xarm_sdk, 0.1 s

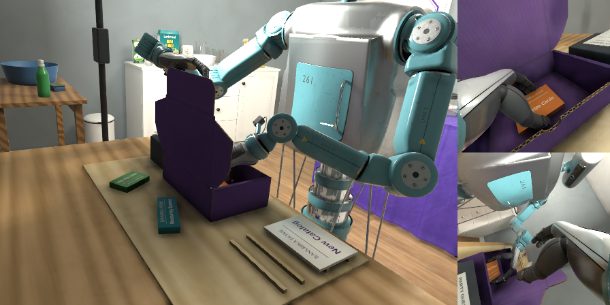R 445 -179 223, 13 67 -73, -55 66 51, 70, tips 15 5 125, 21 89 126, 4 89 125. L 469 -6 26, 1 -42 -91, -99 12 -6, 66, tips 16 -7 125, 21 -88 125, 4 -87 125. Base. Camera 884 626 383, -55 -76 -34, -83 56 8
right.set_servo_cartesian([445.3, -179.3, 223.4, 145.1, 27.4, -157.7])
right.set_gripper_position(617)
right.move_thumb(15.1, 4.7, 124.8)
right.move_index(21.1, 89.4, 125.8)
right.move_middle(4.1, 89.4, 125.4)
left.set_servo_cartesian([469.1, -6.3, 26.4, -175.9, -24.6, -98.7])
left.set_gripper_position(580)
left.move_thumb(15.5, -7.0, 124.6)
left.move_index(21.2, -88.3, 125.4)
left.move_middle(3.8, -86.9, 125.3)
base.move(0.0, 0.0, 0.0)

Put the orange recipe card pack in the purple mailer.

right.set_servo_cartesian([445.3, -179.3, 223.4, 145.2, 27.4, -157.7])
right.set_gripper_position(621)
right.move_thumb(15.3, 4.4, 124.8)
right.move_index(21.1, 89.9, 125.6)
right.move_middle(4.1, 89.2, 125.3)
left.set_servo_cartesian([469.1, -6.3, 28.4, -175.8, -24.6, -98.8])
left.set_gripper_position(594)
left.move_thumb(15.5, -6.3, 124.6)
left.move_index(21.1, -88.8, 125.4)
left.move_middle(3.8, -87.5, 125.1)
